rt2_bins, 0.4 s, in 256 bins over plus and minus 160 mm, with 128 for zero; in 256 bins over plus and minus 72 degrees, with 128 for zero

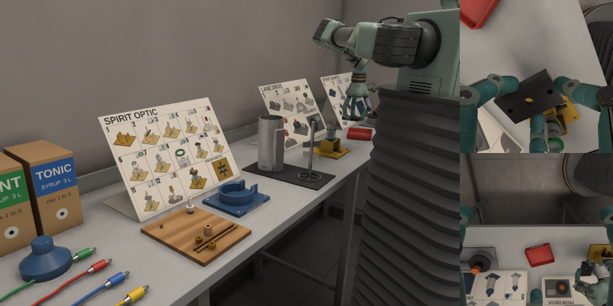R 394 -382 371, 0 0 -100, 0 100 0, 142, tips 0 -82 147, 71 41 147, -71 41 147. L 516 -76 138, 0 0 -100, -86 -51 0, 46, tips 0 30 146, 27 -15 146, -28 -15 146. Base. Camera -671 910 458, 90 -31 -32, -33 -94 -1

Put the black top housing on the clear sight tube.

0 128 128 128 128 128 128 0 128 128 128 128 128 128 128 128 128 120 160 147 128 128 178 199 128 128 128 128 128 128 129 127 128 128 128 128
